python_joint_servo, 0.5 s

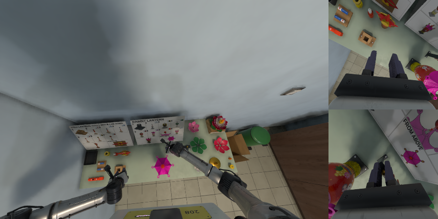R joints 3 17 -55 80 20 -47 -18, 293 -40 116, 16 34 -93, 90 -43 0, 12. L joints -6 57 -75 122 -18 -73 -69, 147 280 239, 38 16 -91, 39 -92 0, 34. Torso joints 732. Base. Camera 219 -4 1057, 40 -2 -91, -6 -100 0
right.servo_j([0.047, 0.298, -0.954, 1.401, 0.346, -0.818, -0.306])
right.gripper.move(0.012)
left.servo_j([-0.105, 0.990, -1.313, 2.134, -0.315, -1.267, -1.201])
left.gripper.move(0.034)
torso.move(0.732)
base.move(0.000, 0.000, 0.000)

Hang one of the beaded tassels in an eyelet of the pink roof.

right.servo_j([0.020, 0.371, -0.931, 1.722, 0.319, -1.056, -0.224])
right.gripper.move(0.008)
